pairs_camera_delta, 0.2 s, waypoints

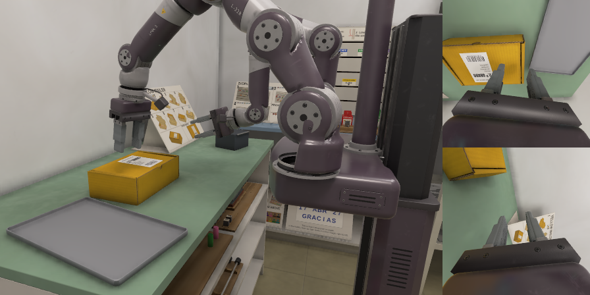R -85 -66 1106, -90 20 38, -27 -95 -14, 41. L -245 -7 835, -17 94 30, -54 17 -82, 48. Base. Camera 1161, 2 -97 -24

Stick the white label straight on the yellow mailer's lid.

R: position x=+1 y=+0 z=+1 rotation rx=-0.2 ry=+0.2 rz=+0.2 | L: position x=-14 y=-1 z=-51 rotation rx=-1.7 ry=+6.0 rz=+0.8 | base forward=+0 left=+0 turn_left=+0.0
